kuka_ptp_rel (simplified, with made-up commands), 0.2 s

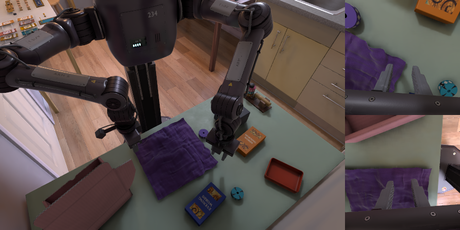R joints 102 46 -114 118 -73 1 60, 405 -180 128, -1 0 -100, -98 -17 1, 32. L joints 98 18 -126 77 -59 14 91, 548 125 66, 0 0 -100, 87 49 0, 35. Torso joints 758. Base. Camera 847 -184 805, -59 23 -77, 40 92 -3

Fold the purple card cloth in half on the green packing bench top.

R: PTP_REL {A1 0.04, A2 0.02, A3 0.01, A4 -0.01, A5 -0.02, A6 0.05, A7 -0.03}
L: PTP_REL {A1 1.42, A2 1.52, A3 1.08, A4 1.21, A5 -1.58, A6 0.28, A7 -14.44}
